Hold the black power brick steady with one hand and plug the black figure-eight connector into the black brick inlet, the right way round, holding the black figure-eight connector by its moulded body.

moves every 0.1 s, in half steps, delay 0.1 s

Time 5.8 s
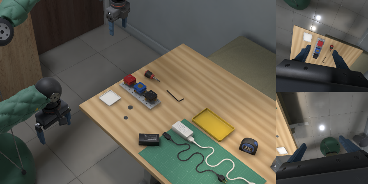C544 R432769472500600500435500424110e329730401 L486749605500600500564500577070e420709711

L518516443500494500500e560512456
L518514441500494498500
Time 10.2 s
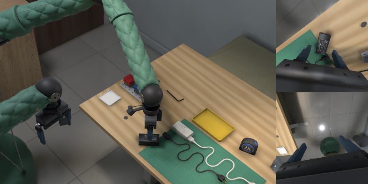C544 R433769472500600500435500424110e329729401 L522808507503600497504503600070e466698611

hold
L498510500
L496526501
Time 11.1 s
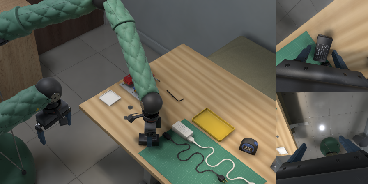C544 R433769472500600500435500424110e329729401 L522821507502600497504503600070e469704608

L498504500500498500460
L498500500500500500460
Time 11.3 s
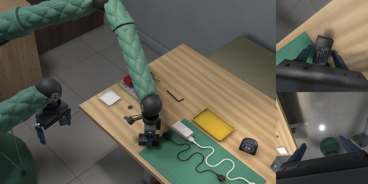C544 R433769472500600500435500424110e329729401 L522822507501600497503503600070e469705608

L498496500500500500460
L498496500500500500460
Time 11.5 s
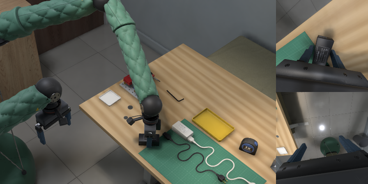C544 R432769472500600500435500424110e329729401 L522823507501600497503503600044e469705608

L496496501500500500490
L496496501500500500490
L498496500500500500490
hold
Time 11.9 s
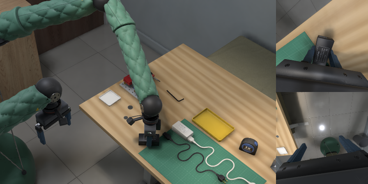C544 R433769472500600500435500424110e329729401 L522823507501600497503503600044e469705608

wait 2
L496494501500506500500
L494492501500512500500
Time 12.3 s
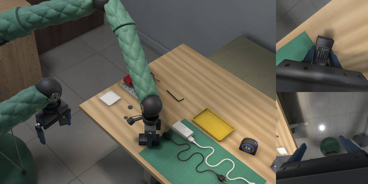C544 R433769472500600500435500424110e329729401 L522823507501600497505503600044e469705608

L494492501500520500500
L493490504500530498500
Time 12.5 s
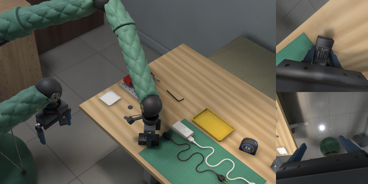C544 R433769472500600500435500424110e329729401 L522822507501600497511503599044e469706609

L491492506500542500500
L489492506500550500500
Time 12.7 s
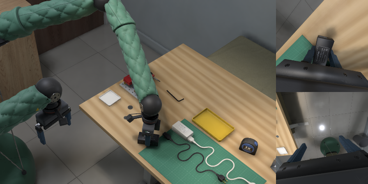C544 R433769472500600500435500424110e329729401 L521822508501600497526503597044e469706611

L489492506502556500500
L489490506502564500500
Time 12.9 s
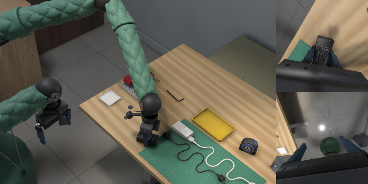C544 R433769473500600500435500424110e329729401 L520822509500600497544502590044e470708613

L489490506500568500500
L490492508500568500500
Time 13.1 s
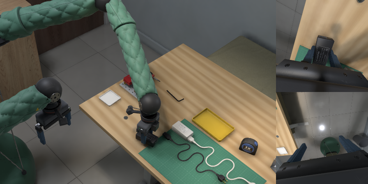C544 R433769472500600500435500424110e329729401 L520821509499600497565502576044e471710615

L490494508500568500500
L489494506500570500500
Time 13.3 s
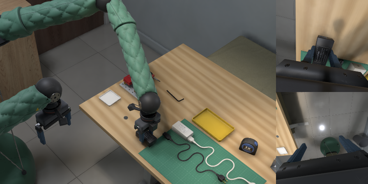C544 R433769472500600500435500424110e329729401 L519821510499600497582502557044e471711617

L489494506500568500500
L489494505502570500500
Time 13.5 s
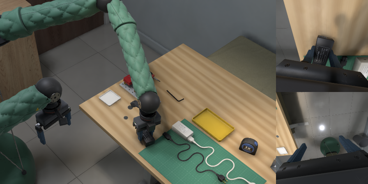C544 R433769473500600500435500424110e329729401 L518821511498600498593503535044e471713619

L489496505502570498500
L491496506500570498500
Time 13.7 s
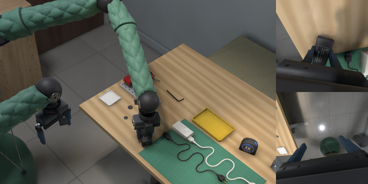C544 R433769472500600500435500424110e329729401 L517821511498600499599502511044e472714620

L492496508500570500500
L493494506500568500500e501500477
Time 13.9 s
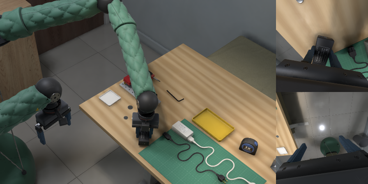C544 R432769472500600500435500424110e329729401 L516821512498600499599502486044e472716621

L493494504500570500500e501498475
L492492502500570498500e504508481
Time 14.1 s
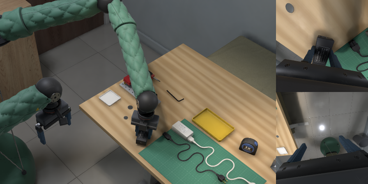C544 R433769473500600500435500424110e329729401 L516821512498600500592502461044e471714620

L493496504500568498500
L493498504500570498500
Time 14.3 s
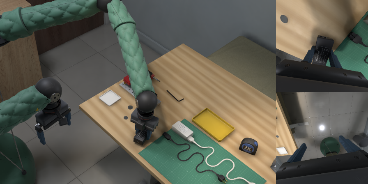C544 R432769472500600500435500424110e329729401 L515821512498600500580501440044e472714621

L493498504500570500500e502502479
L493496504500570500500e501498477
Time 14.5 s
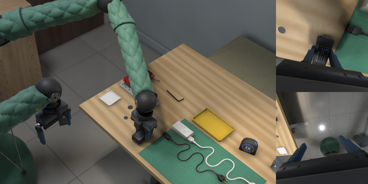C544 R433769473500600500435500424110e329729401 L515821513498600500562501421044e472714621

L494494501500568498500e503508487
L495496503500570498500
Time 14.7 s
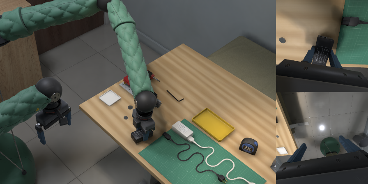C544 R432769472500600500435500424110e329729401 L514821513499600501541501409044e471714621

L497498503500570500500
L497498503500568500500e501500477
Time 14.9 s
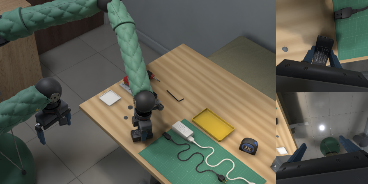C544 R432769472500600500435500424110e329729401 L514821513499600501516501401044e472715622

L496500501500564500500
L496496499498560498500
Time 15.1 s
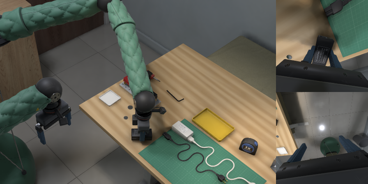C544 R433769473500600500435500424110e329729401 L514822514499600501492501400044e471714621

L496498501498552498500
L497498503500546500500
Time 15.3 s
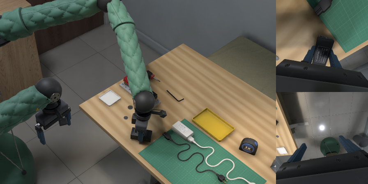C544 R432769472500600500435500424110e329729401 L514822513500600500473500404044e472715623

L498500502500538500500
L498500500500532500500
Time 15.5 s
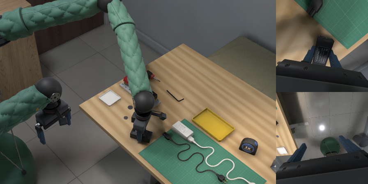C544 R433769473500600500435500424110e329729401 L514822514500600500459500409044e472716623

L496500501500522500500
L496498499500514500500
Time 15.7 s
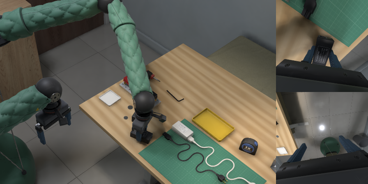C544 R433769472500600500435500424110e329729401 L514823514500600500451500413044e472717623

hold
L498498500500502500526
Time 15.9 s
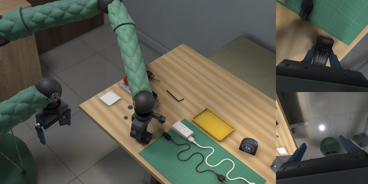C544 R432769472500600500435500424110e329729401 L514823514500600500449500414044e472717623

hold
hold
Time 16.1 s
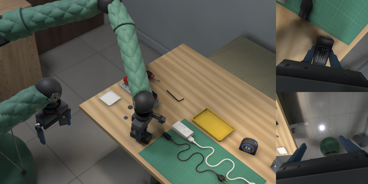C544 R432769472500600500435500424110e329729401 L514823514500600500449500414047e472717623

hold
hold
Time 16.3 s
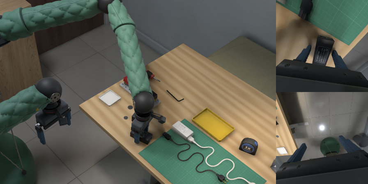C544 R433769472500600500435500424110e329729401 L514823514500600500449500414070e472717623

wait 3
R510498508500500498460 L498480500
R526500517 L498462500
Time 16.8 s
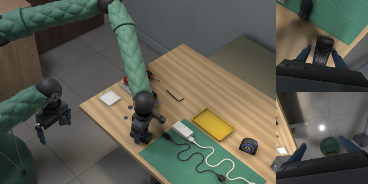C544 R433769473500600500435500424110e330729402 L514823514500600500449500414070e472717623

R552506534497498497500 L498440500
R573510545495496495500 L500428500500502500500
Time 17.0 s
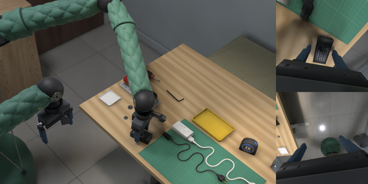C544 R436769475501600500435500424089e335730405 L514819514500600500449500414070e471715625

R593514560494496493500e594502564 L506422499500506498500
R604516563494496491500e598502573 L510432500500510498470
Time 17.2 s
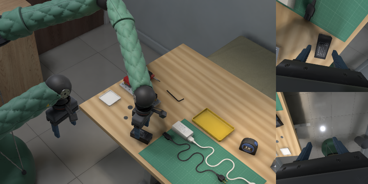C544 R445771480502600498436500423070e344729411 L515811514500600500448500415070e470712626

R606518565494496491500e597506579 L518446498497512497500
R606522565492496490500 L526460496497512497500
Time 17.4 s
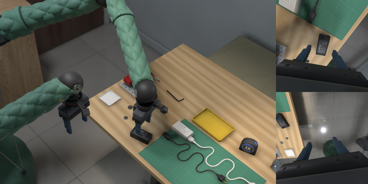C544 R456773487505600496437500422070e353729419 L516805514501600500444500417058e470710627

R603522559492496490500 L534478499499512496500
R596524557494496489500 L540488497499512496500
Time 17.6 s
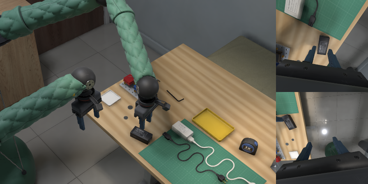C544 R468775494508599493438499421070e362730427 L520801513502600498441500419040e470710626

R587526551494496489500e570520577 L549500498497512497500
R580528548494496489500e564516576 L554506496497514497500
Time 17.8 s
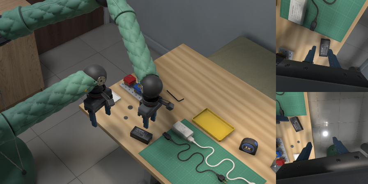C544 R477778499511599491439500420070e368731434 L524801513503600498437500422040e470711625

R573528544494494489500 L557514498497514497500
R568530540494494489500 L559520497497512497500
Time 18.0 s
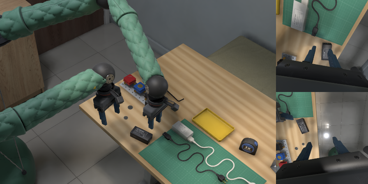C544 R486782504514598489441500420070e374732441 L531803513504600497433500425040e471713623

R561534536494496489500 L555524498497512497500
R556536531494496489500 L547524498497512497500
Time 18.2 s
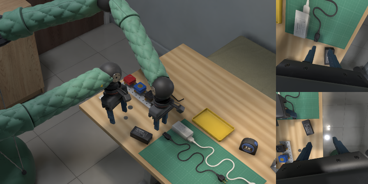C544 R493785509517598487442500418070e378734447 L537805513504600496430500428040e472716621

R547538527494496489500e536528554 L532520497497510497500e510526463
R540536524494496489500 L520514498497508497500e508516463
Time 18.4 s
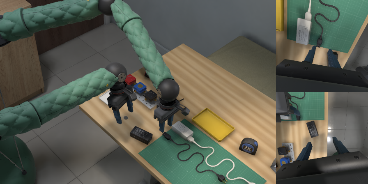C544 R499790512521597485443500418070e381736452 L542808513505600494427499431040e473718619

R535538521494496489500 L510506498499508496500e506514470
R528540516494496489500 L502504502e505516476
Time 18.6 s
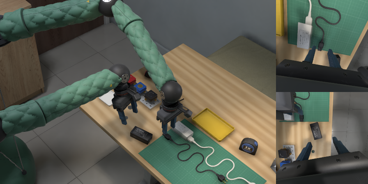C544 R503794514524596484445500417070e383737455 L544810512505600494425500434040e473718618

R521542514494494489500 L498502500500502500500e506518478
R514540507496496491500 Le506518480
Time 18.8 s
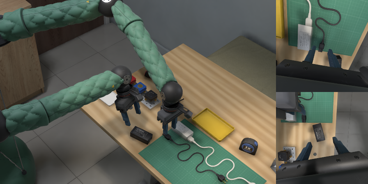C544 R506799516528594482446500416070e384740457 L544811513506600494424500435040e473718618

R509534504496496493500
R504526501497498495500
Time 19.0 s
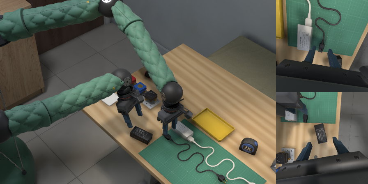C544 R508803517531593481447500415070e385742457 L544811513505600494424500435040e473718618

R500518502497498495500
R498510500
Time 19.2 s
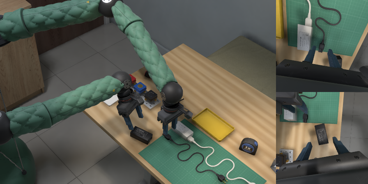C544 R508806517532592480448500415070e385743458 L544811513505600494424500435040e473718618

hold
hold
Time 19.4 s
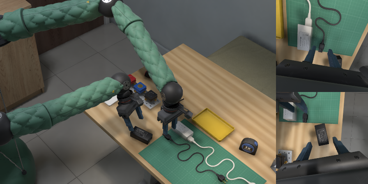C544 R508807517534592480448500414070e385743457 L544811513505600494424500435040e473718618

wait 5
R494494499
hold
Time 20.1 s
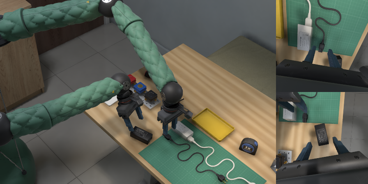C544 R508807517534592480448500414070e385743457 L544811513505600494424500435040e473718618

hold
hold
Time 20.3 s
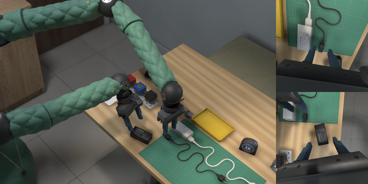C544 R508807517534592480448500414070e385743457 L544811513505600494424500435040e473718618

R498510500 L498506500e505516476
R498528500 L498520500500498500500e504512471
